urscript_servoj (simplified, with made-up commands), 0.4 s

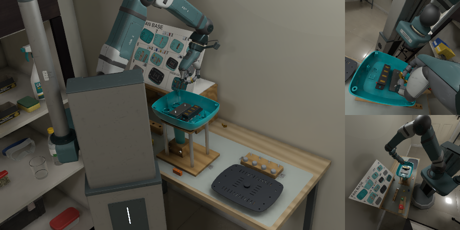R joints 58 28 104 82 -167, 239 -330 360, -9 -11 -99, -37 93 -6, 2, tips 18 34 106, 19 57 108, 6 45 63. Torso joints 716. Base. Camera -1262 -63 1194, 83 -10 -54, -16 -98 -7
servoj([1.0157, 0.4868, 1.8178, 1.4287, -2.9197])
rq_move(251)
set_thumb([0.018, 0.034, 0.106])
set_index([0.019, 0.057, 0.108])
set_middle([0.006, 0.045, 0.063])
set_torso([0.716])
set_base([0.000, 0.000, 0.0000])

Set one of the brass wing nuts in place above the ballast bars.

servoj([0.9518, 0.4219, 2.1094, 1.2319, -2.9205])
rq_move(254)
set_thumb([0.019, 0.038, 0.104])
set_index([0.020, 0.051, 0.105])
set_middle([0.006, 0.045, 0.062])
set_base([0.000, 0.000, 0.0001])
